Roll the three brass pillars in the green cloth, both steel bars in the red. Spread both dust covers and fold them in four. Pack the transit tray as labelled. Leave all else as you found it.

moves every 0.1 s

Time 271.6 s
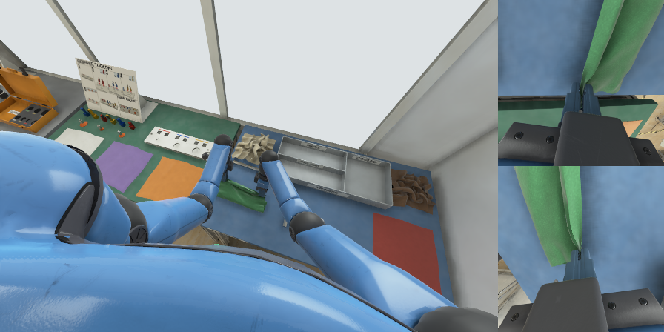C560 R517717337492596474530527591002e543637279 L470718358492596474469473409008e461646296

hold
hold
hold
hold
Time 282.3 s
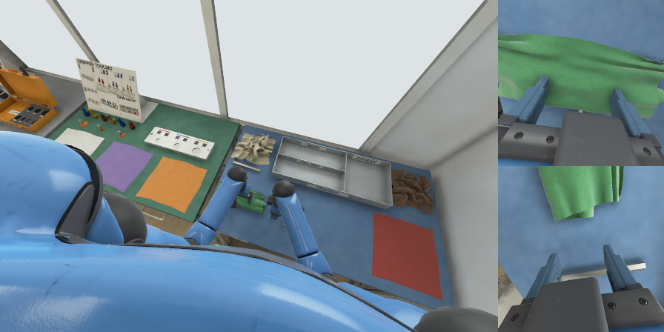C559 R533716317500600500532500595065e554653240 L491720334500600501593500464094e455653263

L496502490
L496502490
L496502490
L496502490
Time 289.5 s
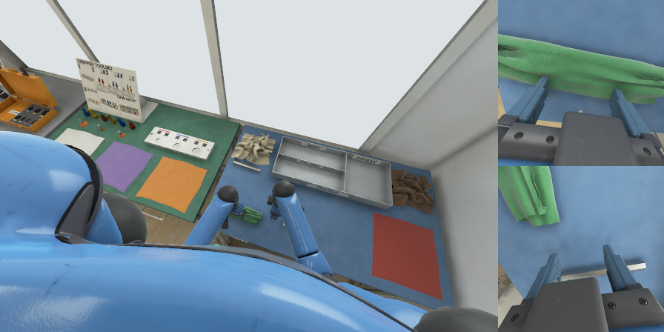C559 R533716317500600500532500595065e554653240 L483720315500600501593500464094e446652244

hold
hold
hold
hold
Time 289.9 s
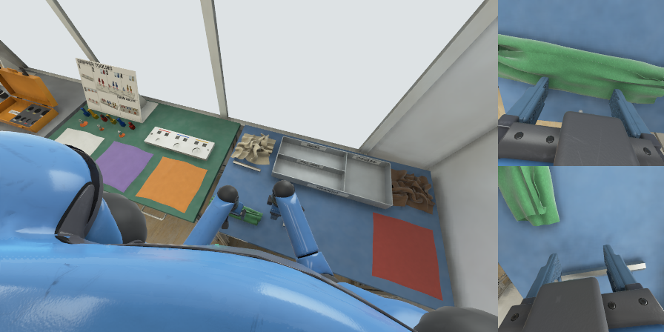C559 R533716317500600500532500595065e554653240 L483720315500600501593500464094e446652244

L500499499
L500497500
R501499500 L500492502500501500500
R502498500500502500496 L501487504500502500492
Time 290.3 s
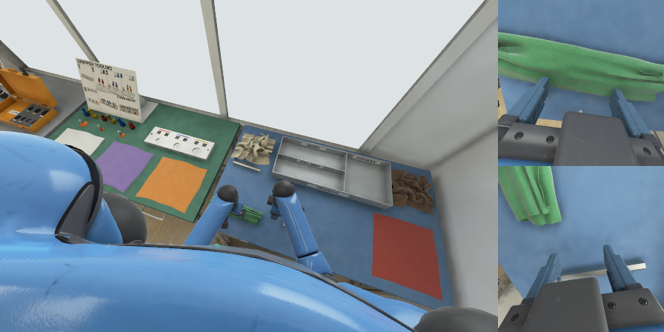C560 R533716317500600500532500595065e554653240 L483719315500600501593500463094e446652244

R505497501500506500500 L502483507500503500500
R508496502500509500490 L504481510499505500479
R511494503500512500500 L505481513499508500500
R513492504500515500488 L505482516500510500477
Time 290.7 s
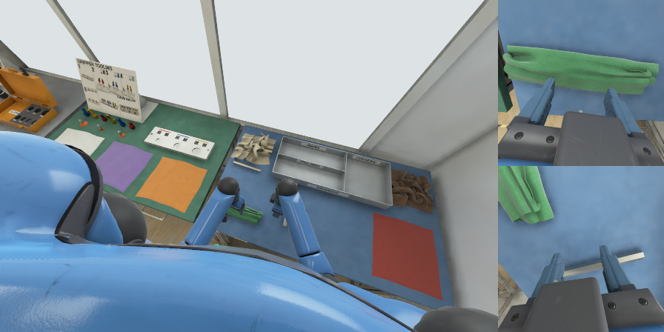C559 R536714318500600500544500590056e555653240 L485711319500600500590500456073e448652248

R513492503500515500500 L505483516500509500500
R511494503500513500500 L504486513499508500500
R508496502500509500500 L503490509500506500500
R505497501500505500500 L502494506500503500500
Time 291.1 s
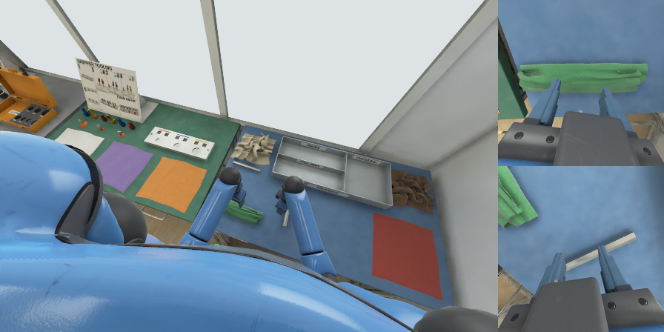C560 R541711319500600500560500580050e555653240 L486705325501600500584499446060e451653253

R502498500500502499500 L500497502
hold
hold
hold
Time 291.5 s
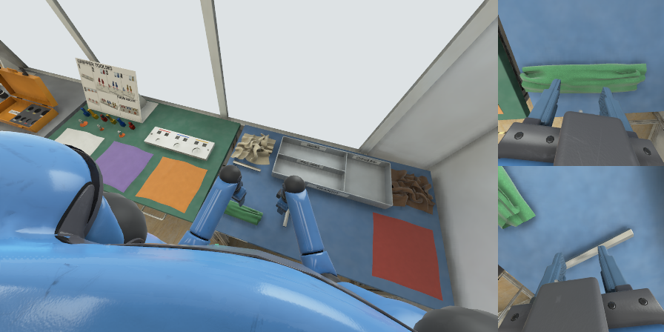C560 R542711319500600500562500578050e555653240 L486704325501600499583499445060e451653254

L500503500500499500500
L500508499500496500521
L500514498500492501500
L500520498500489501534
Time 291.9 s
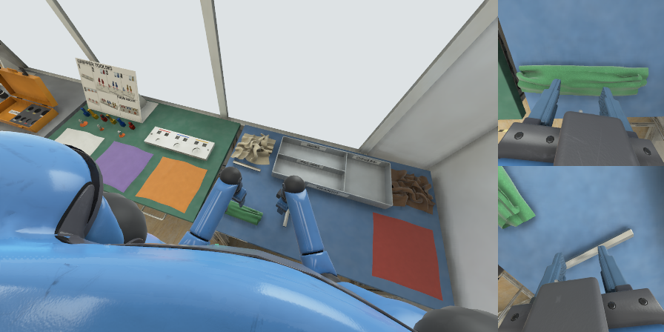C560 R542711319500600500562500579050e555653240 L486708325500600499587500450061e451653254

L500522498500489500500
L500521498500490499500
L500518498500494500500
L500514499500497500500
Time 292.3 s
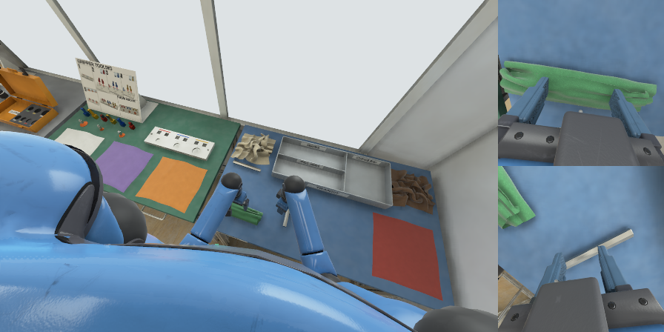C560 R542711319501600500562500579050e555653240 L486717324500600499593500463094e451653253

L500508500
L500504500
L500502500
hold
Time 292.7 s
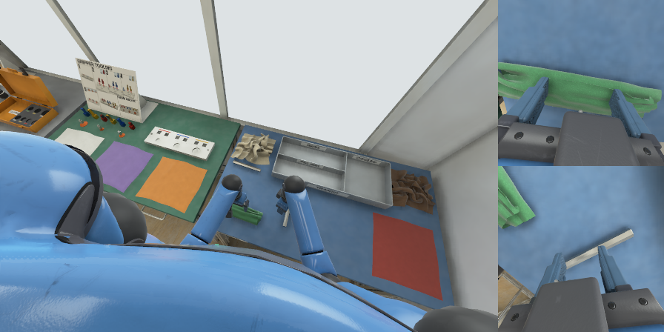C560 R542711319500600500562500579050e555653240 L487720324500600499593499464094e451653253

hold
hold
L500500500
L500501500
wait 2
L500500500
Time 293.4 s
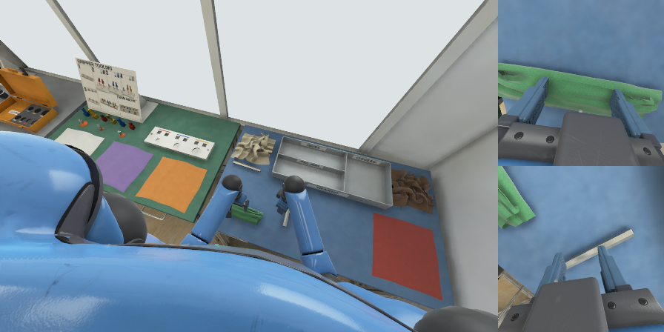C560 R542711319500600500562500579050e555653240 L487720324500600499593499464094e451653254

L500501500
hold
hold
L500501499
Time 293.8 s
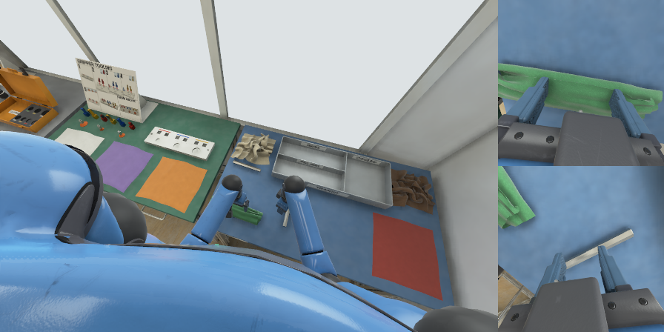C560 R542711319500600500562500579050e555653240 L487720324500600499593500464094e451653254

hold
hold
L499501499
L499501497
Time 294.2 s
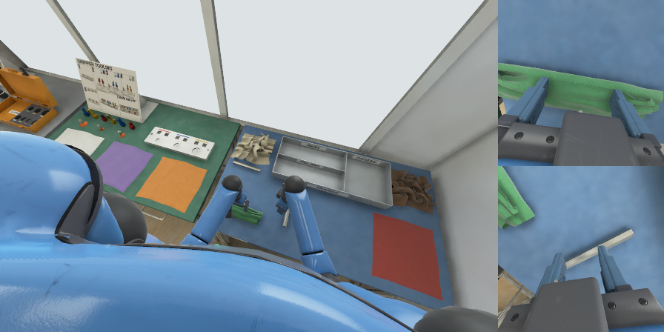C559 R542711319500600500562500579050e555653240 L486720324500600499593500464094e451653253

L498501495
L497501493
L497501491
L497501491
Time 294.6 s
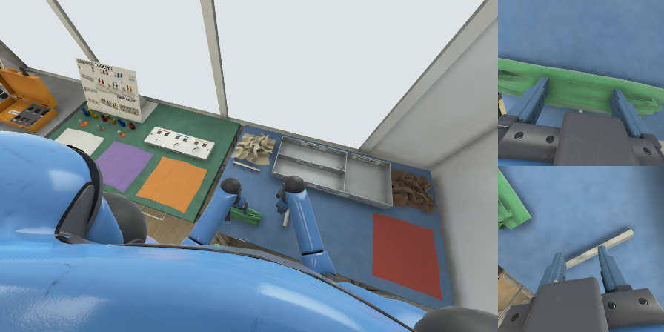C559 R542711319500600500562500579050e555653240 L485720321500600499593500464094e450653251

L496501491
L497501490
L497501490
L496502490
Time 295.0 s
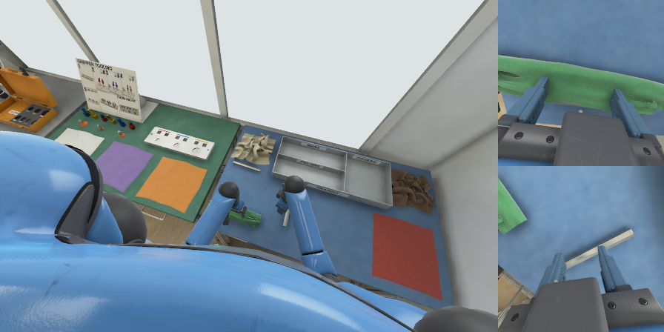C559 R542711319500600500562500579050e555653240 L484720317500600499593500464094e448652247

L496502491
L497501491
L497501491
L497502493
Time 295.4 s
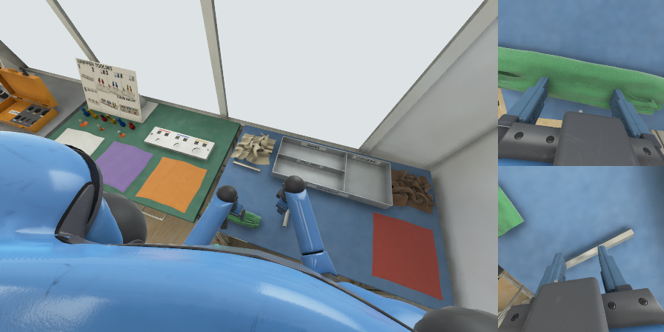C559 R542711319500600500562500579050e555653240 L482720313500600499593500464094e446652244

L498502495
L499501496
hold
hold
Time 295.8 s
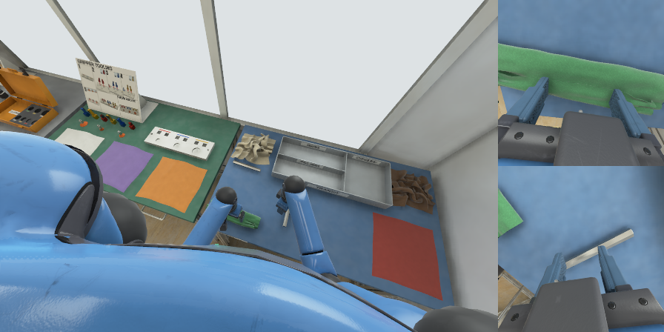C559 R542711319500600500562499579050e555653241 L482720312500600499593500464094e445651242

hold
hold
L500499500
L500497501
R500500500500501500500 L501493502
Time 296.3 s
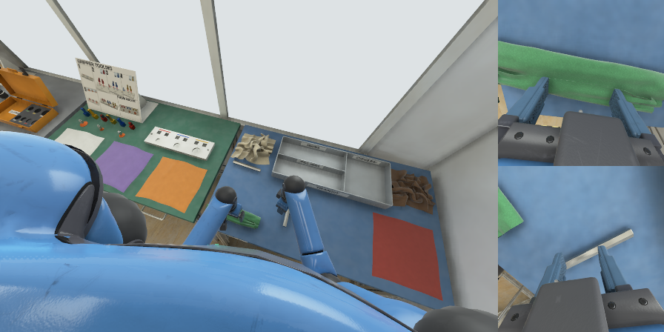C560 R542711319501600500562500578050e555653240 L482719312500600499593500464094e445651242

R500500500500502500500 L502488503
R502500500500504500500 L502485504500502500500
R503500501500507500495 L502484505500504500490
R504500501500511500500 L502484507500506500500
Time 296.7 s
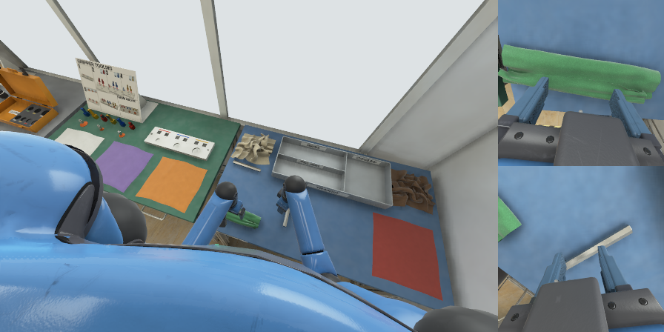C559 R543711320500600500569500573050e555653241 L483713314500600499592499460094e446652244

R505500501500514500490 L503485509501507500483
R506500501500516500500 L503486511501508500500
R507500501500516500500 L503486511500508500487
R506499501500514500500 L503488509500507500500
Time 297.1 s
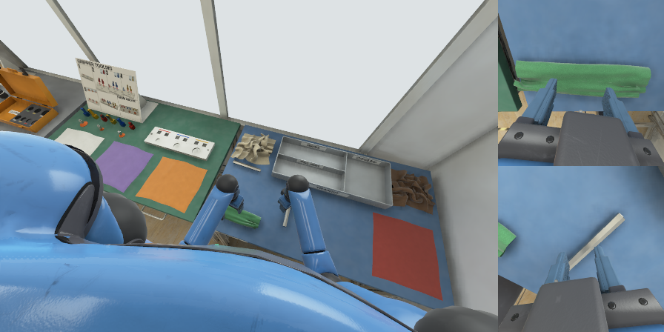C560 R545711320500600500584500555040e556653241 L484707319500600500586500449070e448652247

R504499501500512500500 L502490508500505500500
R503500501500508500500 L501493505500504500500
R502500500500505500500 L501495503
L501498502500501500500
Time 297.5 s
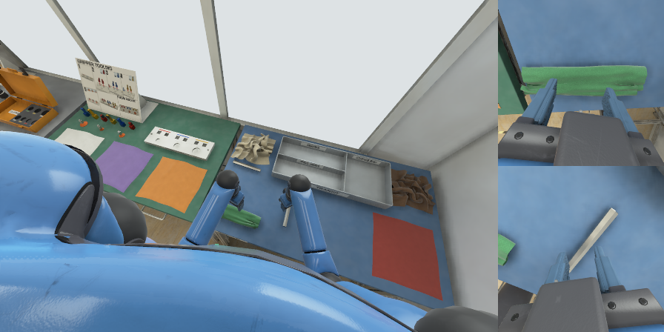C560 R546711320500600500589500545040e556653241 L485704321501600500584500445070e449653249

hold
hold
hold
R500500500500502500500 L500500503500502500500
R501500500500503500500 L501500507500505500496
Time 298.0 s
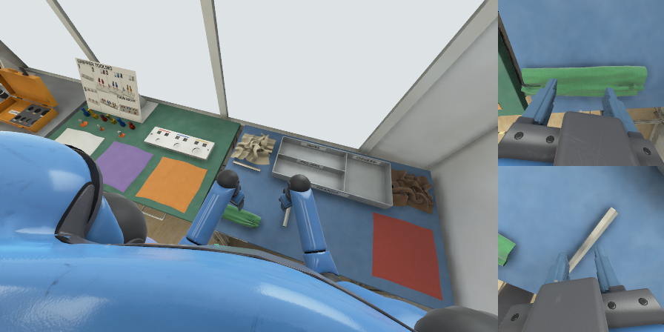C559 R546711320500600500590500544040e556653241 L485704322500600500583500444070e449653250

R501501501500504500500 L503502513500508500500
R501501501500507500500 L504503518500511500492
R501501500500509500500 L506503524500515500500
R501501500500510500500 L506504527500517500493
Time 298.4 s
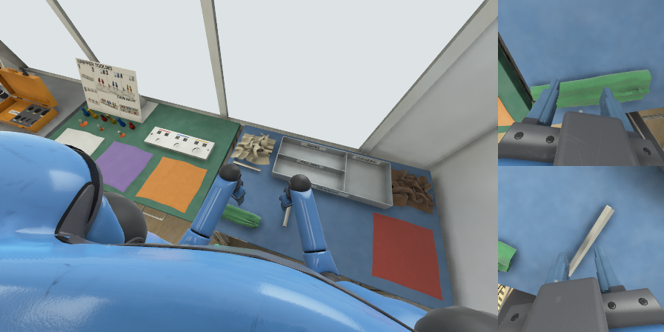C559 R547711320500600500594500535040e556653241 L486705329501600500572499431062e453653257

R501501500500510500500 L506504528501517500500
R501501501500510500500 L506504527501517500496
R502501500500510500500 L506503527500517500500
R502500500501510500496 L506503528500518500497
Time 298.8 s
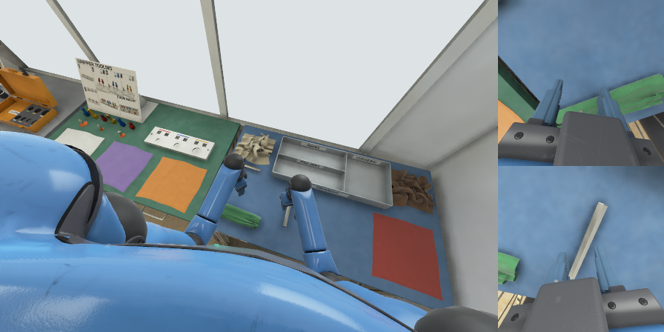C560 R548712321500600500598500520040e556653241 L489707342501600500551499414054e458653268

R501500501501510500500 L506504528501518500500
R501501501500510500492 L507504528501517500496
R501501500500510500500 L507503528501517500500
R501501500500510500500 L506503528500517500496
